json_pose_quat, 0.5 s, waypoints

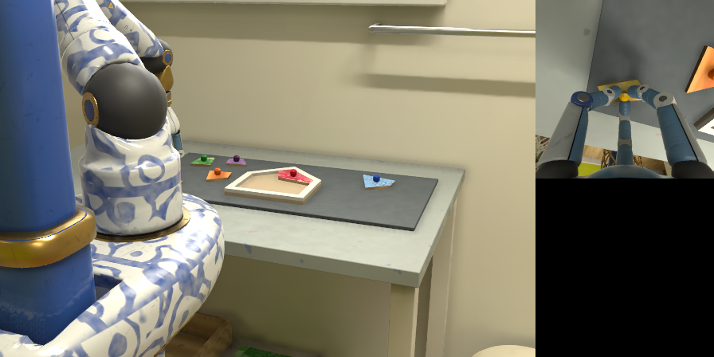R 484 227 810, -1 1 -100, -14 -99 -1, 13, tips 0 -14 147, 12 7 147, -13 8 147. Base. Camera -668 -524 1240, 87 38 -31, 39 -92 -1
{"arm": {"position": [0.484, 0.227, 0.810], "rotation": [0.004, -0.998, 0.070, 0.003], "gripper": 0.013, "thumb": [0.000, -0.014, 0.147], "index": [0.012, 0.007, 0.147], "middle": [-0.013, 0.008, 0.147]}, "base": [0.000, 0.000, 0.000]}

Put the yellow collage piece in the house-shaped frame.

{"arm": {"position": [0.488, 0.210, 0.837], "rotation": [0.006, -1.000, -0.005, 0.001], "gripper": 0.000, "thumb": [0.000, 0.000, 0.141], "index": [-0.002, -0.002, 0.138], "middle": [0.005, -0.003, 0.137]}}
